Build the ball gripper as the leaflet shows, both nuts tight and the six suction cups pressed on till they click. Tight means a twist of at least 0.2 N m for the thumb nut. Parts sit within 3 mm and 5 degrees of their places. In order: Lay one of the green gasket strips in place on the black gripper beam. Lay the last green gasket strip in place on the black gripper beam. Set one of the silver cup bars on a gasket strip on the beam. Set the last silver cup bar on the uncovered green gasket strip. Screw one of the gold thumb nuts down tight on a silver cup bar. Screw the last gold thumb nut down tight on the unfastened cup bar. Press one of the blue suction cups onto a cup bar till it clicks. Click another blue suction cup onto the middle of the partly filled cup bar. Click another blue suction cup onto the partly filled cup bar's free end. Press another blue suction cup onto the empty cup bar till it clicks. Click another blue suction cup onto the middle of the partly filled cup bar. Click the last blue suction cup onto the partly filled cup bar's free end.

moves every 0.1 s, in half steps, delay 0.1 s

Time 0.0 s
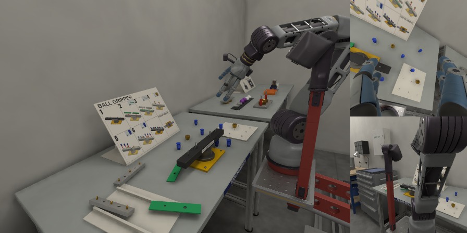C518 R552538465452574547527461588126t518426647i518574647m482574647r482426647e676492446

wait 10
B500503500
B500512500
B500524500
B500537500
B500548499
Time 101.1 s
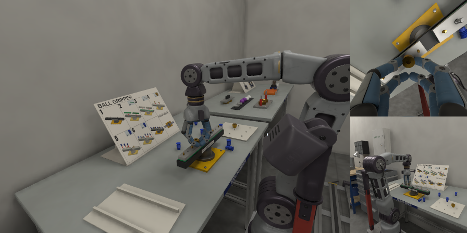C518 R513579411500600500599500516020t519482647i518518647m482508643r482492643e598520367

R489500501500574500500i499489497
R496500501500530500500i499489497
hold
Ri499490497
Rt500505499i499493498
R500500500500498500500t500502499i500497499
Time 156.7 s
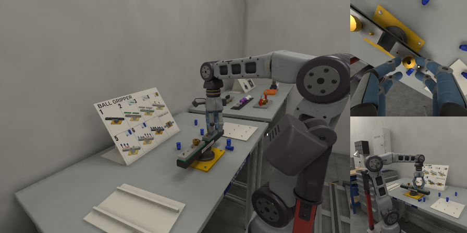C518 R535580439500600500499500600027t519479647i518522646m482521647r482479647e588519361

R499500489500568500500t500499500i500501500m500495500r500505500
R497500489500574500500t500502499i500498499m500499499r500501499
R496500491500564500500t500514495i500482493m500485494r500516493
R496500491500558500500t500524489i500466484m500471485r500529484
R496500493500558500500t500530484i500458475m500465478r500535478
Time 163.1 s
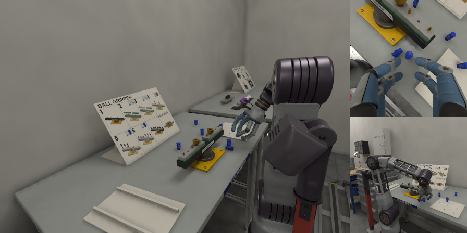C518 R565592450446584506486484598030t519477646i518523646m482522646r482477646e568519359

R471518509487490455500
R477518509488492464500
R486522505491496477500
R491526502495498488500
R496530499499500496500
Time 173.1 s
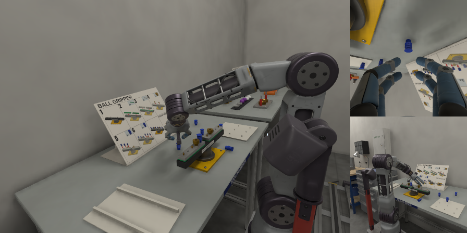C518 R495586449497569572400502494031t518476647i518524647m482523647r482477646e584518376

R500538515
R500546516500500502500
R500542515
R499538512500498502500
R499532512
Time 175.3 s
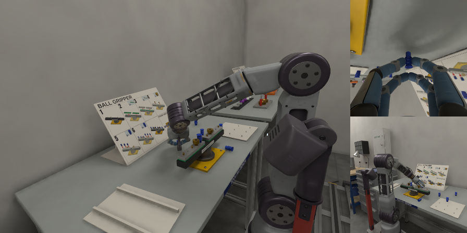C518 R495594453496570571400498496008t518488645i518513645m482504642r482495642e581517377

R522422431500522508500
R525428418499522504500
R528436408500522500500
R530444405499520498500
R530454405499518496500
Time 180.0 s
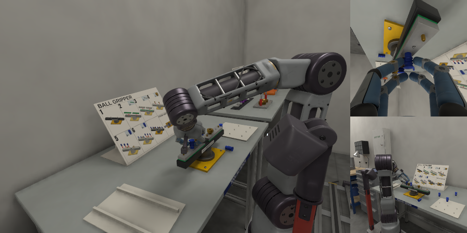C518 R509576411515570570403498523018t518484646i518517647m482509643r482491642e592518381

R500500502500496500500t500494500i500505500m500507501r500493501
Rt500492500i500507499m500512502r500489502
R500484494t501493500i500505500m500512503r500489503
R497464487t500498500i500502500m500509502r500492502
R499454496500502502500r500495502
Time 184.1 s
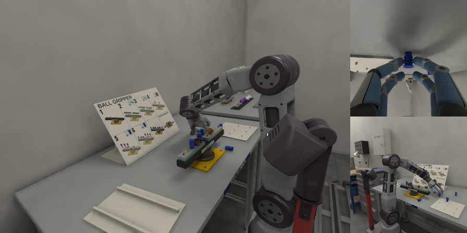C518 R529598491533569564411501545018t518484647i518518647m482516647r482484647e569518387

Rt501513494i500476489m500478490r500522490
Rt500523488i500465480m500468481r500532481
R498496500t500527486i500464478m500471481r500529481
R497476497500502502500t500528485i500464479m500472482r500528482
R495454488501504504500i500466479
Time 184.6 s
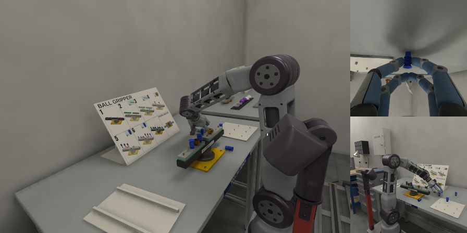C518 R529598491533570564411501545009t518486645i518512644m482505642r482495642e569518387

R489436462503502511500
R480430433505498514500
R471432410502494515500
R466440397501490513500
R465444388499484510500
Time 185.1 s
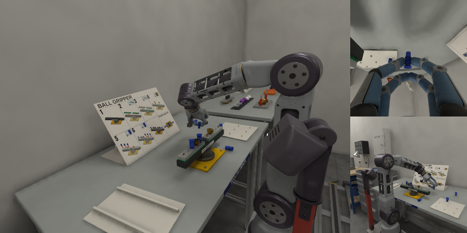C518 R524582476525571566411490544008t519487645i518511644m482505642r482495642e578517377

R463450385500480508500
R461456385499478506500
R462460383497474503500
R462464381498470500500
R462468381499468498500
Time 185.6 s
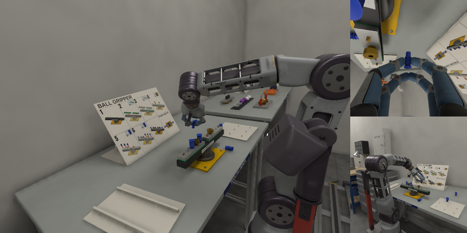C518 R514569446508572569404486525008t519487645i518511644m482505642r482495642e596520370

R460472381500466494500
R460478381500464492500
R459486378502462490500
R460496381502460490500
R465512394503462488500
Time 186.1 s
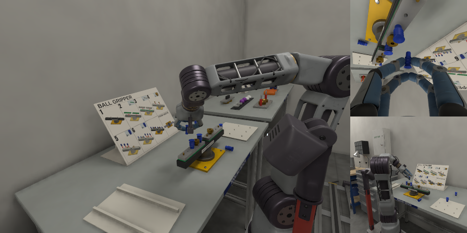C518 R504563416490570570401492494008t519487645i518511644m482505642r482495642e604521380

R472526415503468488500i501467480
R480538448503478488500
R490540475502486492500
R496530493
hold
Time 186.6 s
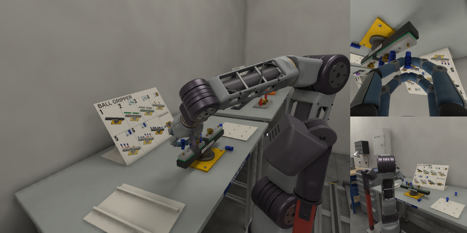C518 R499571400481570569404500473008t519487645i518511644m482505642r482495642e600520386

hold
hold
R500500498i501465479
R500504498500498498500i501465479
R499510496501498494500i501464478
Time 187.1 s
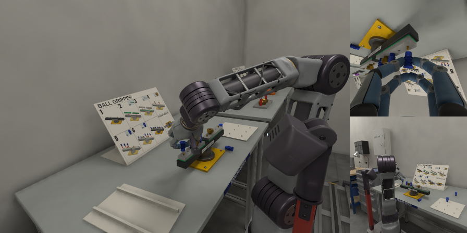C518 R498571400481570569404500473010t519487645i518513646m482505642r482495642e600520387

R499512498i501464478
R499512498i502463477
R500512500i502463477
R500512500i502463477
R500514500t500527485i502463478
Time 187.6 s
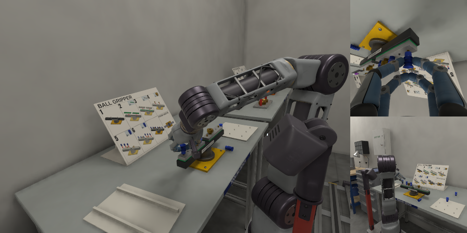C518 R498574400482570569404503472013t518485645i518514646m482505642r482495642e599520386

R500516500i502463477
R500518500i502462477
R500520500i502462477
R500520502i502462477
hold
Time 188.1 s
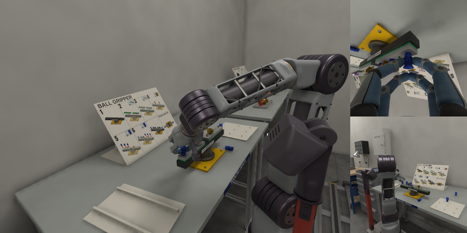C518 R499576399482570569404503472013t518485645i518514646m482505642r482495642e599520386

R500500500
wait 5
R500500500
hold
hold
hold
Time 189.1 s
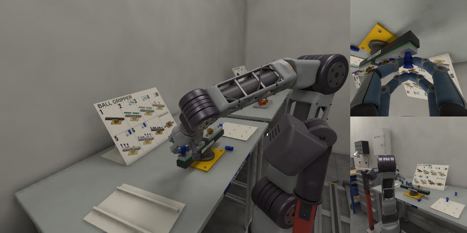C518 R499576400482570569404503472013t518485645i518514646m482505642r482495642e599520386

R500502500500498500500t500521490i500469483m500478487r500522487
Rt500507497i500489496m500492496r500508496
R500504500500498500500t500499500i500500501m500501500r500499500
R498504500500496500500i500501500m500501500r500499500
Rm500502500r500499500
R500500502500496500500t500500499r500499500
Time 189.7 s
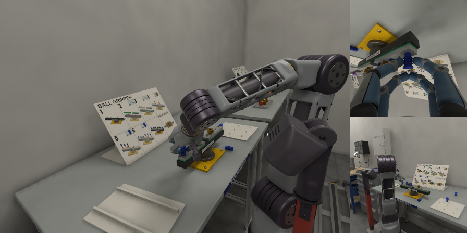C518 R498576399480570569405503470018t518483646i518516647m482507643r482493643e600520387

R500500502t500498500i500502500m500503500r500497500
R500496500500498500500t500493500i500507500m500510501r500490501
R502480492t501492501i500507500m500513503r500487503
R505458487t500495501i500505500m500511503r500489503
R513448497500508502500t500499500m500507502r500493502
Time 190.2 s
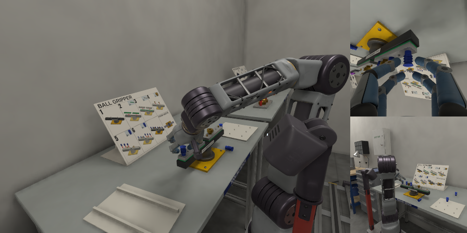C518 R499573399479570568405503468031t518475646i518523646m482518645r482482645e600520387

R524448519498516501500t500502500m500504501r500496501
R539458551496528501500
R552470581493538502500
R559486602493544502500
R561498610496544501500
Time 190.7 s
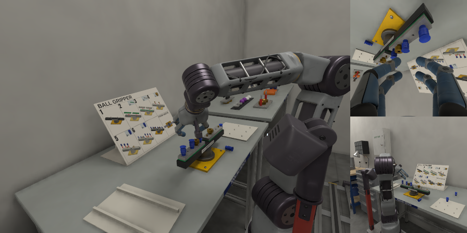C518 R508563410493573568401500489031t518477646i518524647m482523646r482477646e605521385

R560506614500544502500
R559510616501542502500
R559516616502540500500
R561520617502538500500
R559524616504534499500
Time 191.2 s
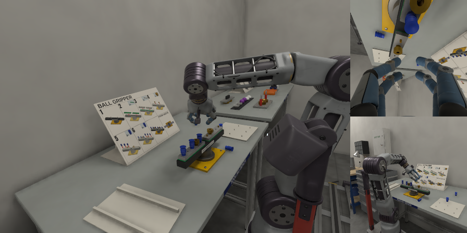C518 R524565439517574565404499526031t518477646i518524647m482523646r482477646e605521371

R559526616505532497500
R557530616505528495500
R560532614505526495500
R560536614505522495500
R558540614503518495500
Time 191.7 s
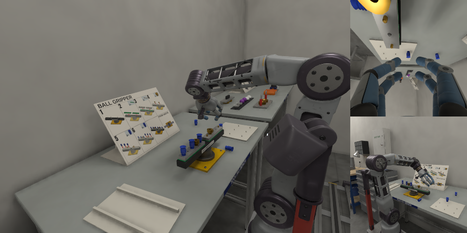C518 R540572469535572560414500551031t518477646i518524647m482523646r482477646e590519367

R555540609503514495500
R551540600503510497500
R543538581504506499500
R534532562
R518518535502502500500
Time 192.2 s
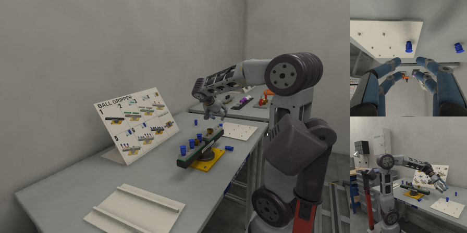C518 R553582493543570557419501559031t518477646i518524647m482523646r482477646e576517378

R507508514
hold
R500500500
R500502500
R505520505
R510540511
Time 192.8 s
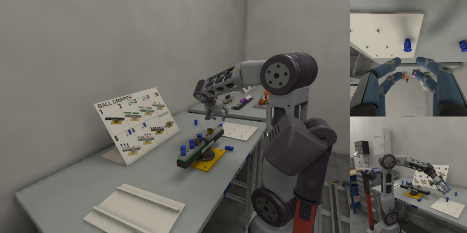C518 R555583496543570557420500560031t518477646i518524647m482523646r482477646e575517381

R511548513
R510542511
R510538511
R508534510500498500500
R505520505
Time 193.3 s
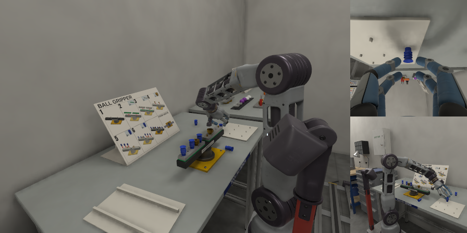C518 R557594499543570557420500560031t518477646i518524647m482523646r482477646e573518385

R501508502
hold
R500500500
Rt500501500i500498500m500499500r500501500
Rt500504500i500495500m500495500r500504500
Rt500508500i500492500m500492500r500508500
Ri500493500
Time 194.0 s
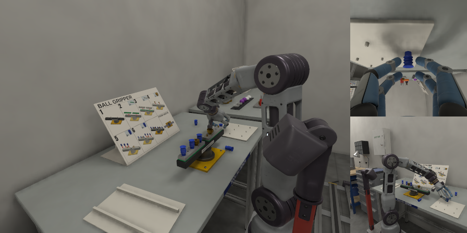C518 R558596500543570558419500559027t518478646i518522647m482522646r482478646e572518386

Rt500507498i500489497m500490497r500510497
Rt500516492i500475488m500477489r500523489
Rt500525486i500464478m500467480r500533480
Rt500526486i500463478m500472482r500528482
Rt500526486m500474484r500526484
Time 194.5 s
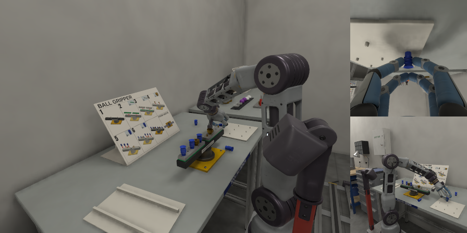C518 R558596500543570558419500559012t518486645i518514645m482505641r482495641e572518386

Ri500466480
Ri500468481
Rt500524487m500475484
Rt500523488i500469483m500476485r500524485
R500496500
R499478496502502500500t500524487i500468481m500474484r500526484
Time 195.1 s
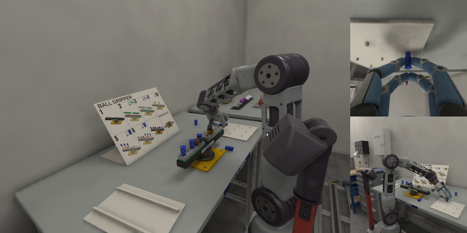C518 R558596500543570558419501559008t518487645i518511644m482505642r482495642e572518386

R495456488503504503500
R483438463506502508500
R469432436505500512500
R456432413505496512500
R451440401504494509500
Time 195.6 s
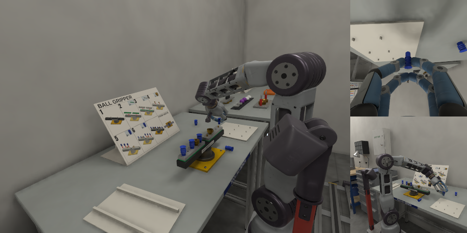C518 R553583490539570560420493560008t518487645i518511644m482505642r482495642e577517377

R449444392502490507500
R448450390501486504500
R446456387500480502500
R447462385499478498500
R445470385497474495500
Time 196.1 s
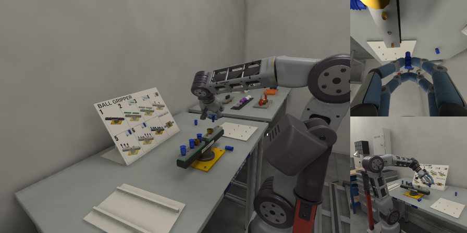C518 R540570463529570566414489549008t518487645i518511644m482505642r482495642e594520363

R446480389496472491500
R453494401495472488500
R461510420495474486500
R474528448495480488500
R486536474496488493500
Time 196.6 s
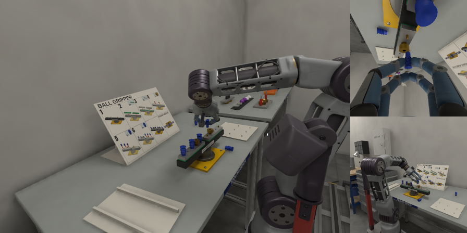C518 R528567438519569570404498528008t518487645i518511644m482505642r482495642e607522370

R496526491
Rt501525486m500474483r500526483
hold
hold
R498502500500498500500
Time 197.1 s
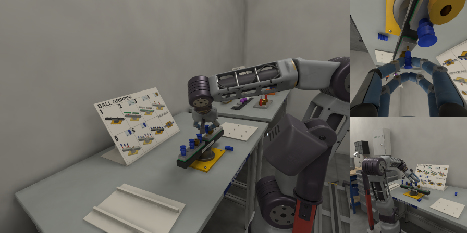C518 R527572436518570570403500525008t519487645i518512644m482505642r482495642e608522371

R498508500
R500512500
R500512500
R500512500t499525486i500465480
R500512500
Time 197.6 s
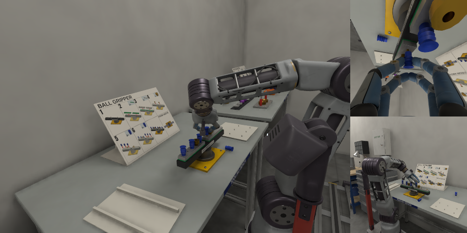C518 R527574436518569570403501524011t519487645i518513645m482505642r482495642e608522371

R498514500
R500516502i500464478
R500518502
R500520502
R500520502
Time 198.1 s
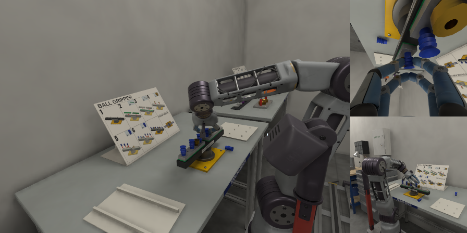C518 R527576436518570570403500524013t517486645i518515646m482505642r482495642e608522371

R500520502
R500500502i500462477
hold
R500502502500500500500
hold
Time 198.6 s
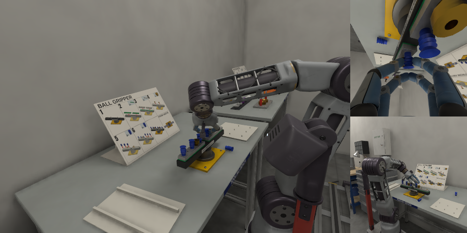C518 R527576436517570569403500524013t518485645i518514646m482505642r482495642e608522371

hold
hold
R500500500
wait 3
R500502502500498500500t501522489i500469483m500478487r500522487
Rt500509497i500487495m500491496r500509496
R500502502500496500500t500499500i500500501m500501500r500499500
Ri500501500m500501500r500499500
R500504502500496500500m500502500r500498500
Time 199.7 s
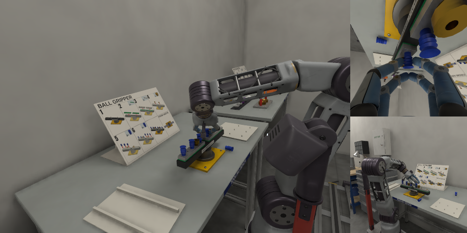C518 R527576436516570570402500522017t518483646i518516646m482507643r482493643e608523371

Rt500500499i500500499
Rt500498500i500502500m500502500r500498500
R499496498500498500500t500494500i500506500m500509501r500491501
R498478491t500492501i500507501m500512503r500488503
R497460489t501495501m500512503r500488503
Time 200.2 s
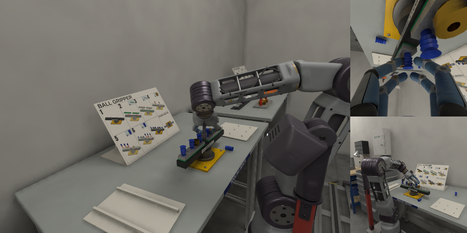C518 R526576436515570570402501520025t518479646i518520646m482512643r482488643e609523371

R494456499501506502500t501499500i500502500
R493462519501512504500t500501500m500505501r500496501
R493478552499520504500r500497501
R493492583499526504500
R491510609498530501500
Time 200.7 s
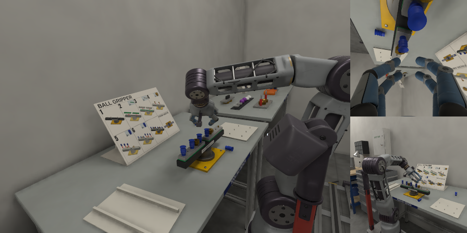C518 R525567442520571568405498530031t518476646i518523646m482523646r482477646e605522370

R492518620498530500500
R493526626499528498500
R493528626501524496500
R492532628501522496500
R495532627500520494500
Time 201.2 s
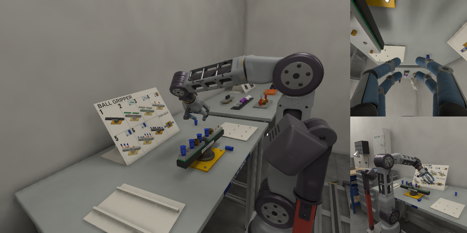C518 R524572472536572559415500552031t518476646i518523646m482523646r482477647e579517377

R495532627500518494500
R493532626501516496500
R493532626503516497500
R493532624503516497500
R495530618502514499500
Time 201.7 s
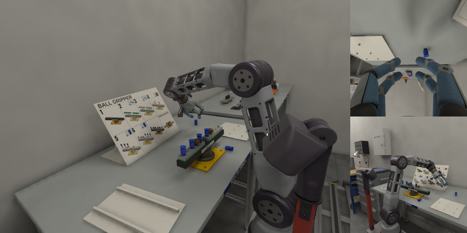C518 R523580504548571552424504565031t518476646i518523646m482523646r482477647e557521399

R495526608504512501500
R496520590506510501500
R495514569506506501500
R498506539
R498502514502500500500
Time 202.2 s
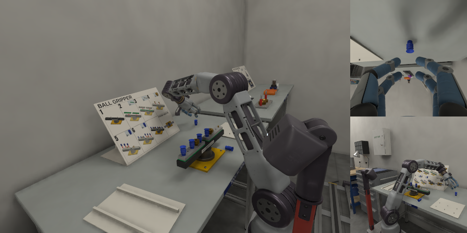C518 R522586527552570549431501572031t518476646i518523646m482523646r482477647e545531420

R498500500502500500500
R498502500
hold
R502504500
R507520504
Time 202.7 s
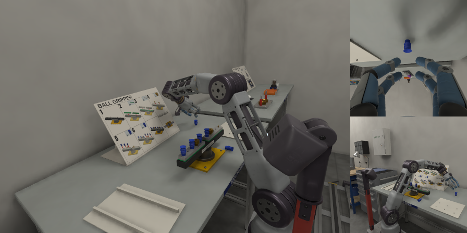C518 R522586528552570549431500572031t518476646i518523646m482523646r482477647e545531421

R514536510
R515544512
R514542512
R510538509
R508532508
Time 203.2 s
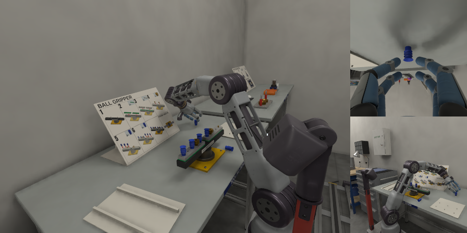C518 R525595530552569549431501572031t518476646i518523646m482523646r482477647e545532423

R505520503
hold
R500500500
hold
hold
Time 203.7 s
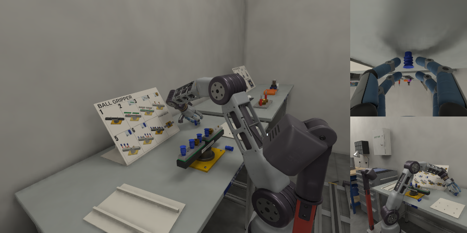C518 R526598531552569549431500572031t518476646i518523646m482523646r482477647e545533424

hold
Rt500502500i500497500m500497500r500504500
Rt500506500i500494500m500494500r500507500
Rt500509500i500491500m500491500r500510500
Rt500509500i500496500m500496500r500505500
Rt500504500i500496500m500496500r500505499
Rt500504498i500493497m500494498r500507497
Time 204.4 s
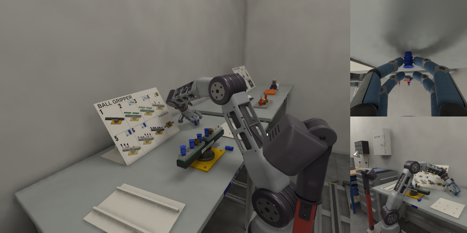C518 R526598531552570549431500572018t518484647i518517647m482516646r482485647e545533424

Rt501513494i500477490m500479491r500521490
Rt501523488i500465481m500469482r500531482
Rt500524487i500465480m500473483r500527483
Rt500523488i500467482m500476486r500524486
Rt500521490i500469483m500477487r500522487
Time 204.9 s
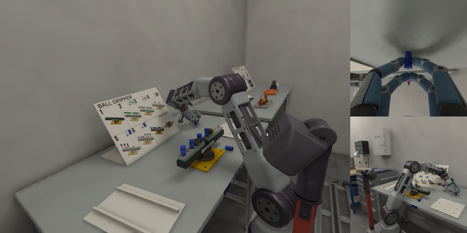C518 R526598531552570549431500572010t519487645i518513645m482506642r482496642e545533424

Ri500470484
Rt499519491i500471484m500478488r500521488
R500488498500502500500t499523488i500466479m500473483r500526483
R501466494501502502500t500524487i500464477m500472481r500528481
R504444474i500463477m500471481
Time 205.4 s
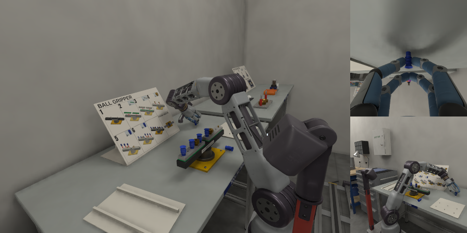C518 R526598531553570549431500573008t518488645i518513645m482506643r482496642e545533424

R508430442503500505500t500524487r500528481
R510428414503498505500
R513432394503494503500
R514440386503492503500
R516446380501492502500
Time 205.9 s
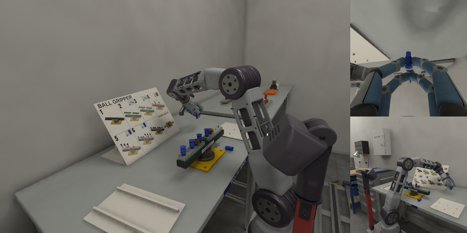C518 R528582515549570552430496571008t519489645i518512645m482506643r482496642e554524408

R516452378501492502500
R515456376500492502500
R516460374500490502500
R516464372500488502500
R516470370498488500500
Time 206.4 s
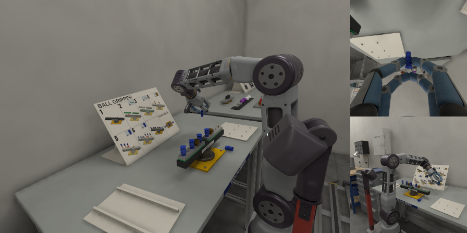C518 R531569484543570557424493565008t519489645i518512645m482506643r482496642e572517382

R516480372497486497500
R514494382495484495500
R513508398493482494500
R509526426494484492500i501463476
R505536458494488492500i501463476
